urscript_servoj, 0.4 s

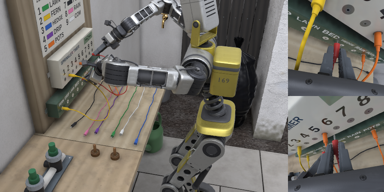R joints 118 33 -111 105 -113 46 -84, 562 -50 242, 70 33 -64, 3 -90 -43, 11. L joints 108 34 -116 106 -132 44 -68, 571 68 156, 72 -29 -63, 4 -89 45, 11. Torso joints 411. Base. Camera -68 1314 909, 23 -82 -53, -96 -27 0
servoj([2.0558, 0.5803, -1.9379, 1.8364, -1.9668, 0.8106, -1.4704]) # right
rq_move(229) # right
servoj([1.8910, 0.5880, -2.0289, 1.8533, -2.3046, 0.7638, -1.1881]) # left
rq_move(228) # left
set_torso([0.411])
set_base([0.000, 0.000, 0.0000])

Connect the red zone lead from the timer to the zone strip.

servoj([1.9783, 0.5360, -1.9615, 1.7810, -2.0592, 0.7693, -1.4249]) # right
rq_move(254) # right
servoj([1.7378, 0.5745, -2.0426, 1.8248, -2.5152, 0.7513, -1.0757]) # left
rq_move(254) # left
set_torso([0.412])
